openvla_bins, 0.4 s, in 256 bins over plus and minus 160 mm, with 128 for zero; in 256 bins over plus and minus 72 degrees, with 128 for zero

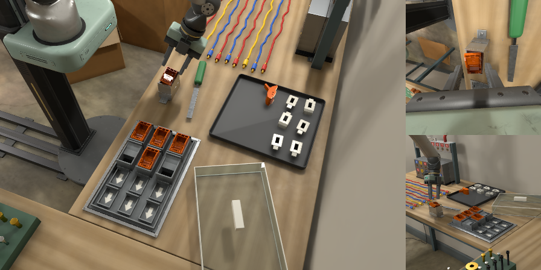R -88 -208 1013, -43 60 67, 88 45 16, 46. Base. Camera 814, 2 -57 -82

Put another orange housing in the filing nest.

120 137 139 128 130 128 106 128 128 128
